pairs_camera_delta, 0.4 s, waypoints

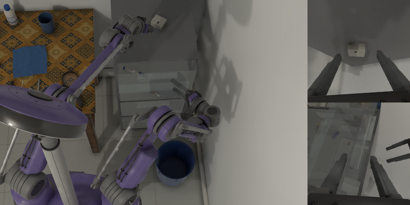R 93 -75 1863, -62 -55 56, -16 -60 -78, 52. L -26 -339 1874, 30 -16 94, -91 -34 23, 80. Camera 1875, 4 -40 -91

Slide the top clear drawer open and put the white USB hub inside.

R: position x=-1 y=-2 z=+3 rotation rx=-0.2 ry=+0.0 rz=+0.1 | L: position x=+24 y=-13 z=+30 rotation rx=+7.6 ry=-0.1 rz=+6.9
